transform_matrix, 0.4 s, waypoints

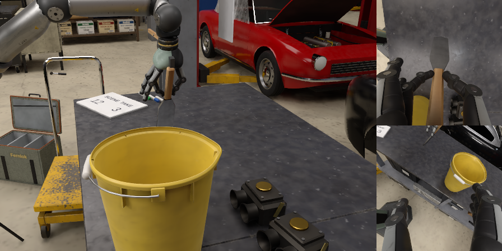R 439 -84 415, 37 66 -65, 93 -19 32, 126, tips 0 -75 145, 23 74 147, 0 74 147, -23 74 147. L 604 502 272, -11 13 -99, 72 69 1, 15, tips 0 15 144, 23 -79 145, 0 -17 146, -23 -78 145. Camera 1195 -476 639, -43 81 -39, 88 47 -1
right matrix: -0.088 0.927 0.365 0.439 0.725 -0.192 0.662 -0.084 0.683 0.323 -0.655 0.415; gripper: 0.126; thumb: 0.000 -0.075 0.145; index: 0.023 0.074 0.147; middle: 0.000 0.074 0.147; ring: -0.023 0.074 0.147
left matrix: -0.684 0.721 -0.111 0.604 0.710 0.693 0.126 0.502 0.168 0.008 -0.986 0.272; gripper: 0.015; thumb: 0.000 0.015 0.144; index: 0.023 -0.079 0.145; middle: 0.000 -0.017 0.146; ring: -0.023 -0.078 0.145

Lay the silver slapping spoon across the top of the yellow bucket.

right matrix: -0.087 0.927 0.365 0.440 0.724 -0.193 0.662 -0.084 0.684 0.322 -0.654 0.415
left matrix: -0.342 0.936 -0.079 0.593 0.907 0.351 0.233 0.484 0.246 0.008 -0.969 0.325; gripper: 0.000; thumb: 0.000 -0.012 0.129; middle: 0.000 0.024 0.120; ring: -0.023 -0.079 0.145
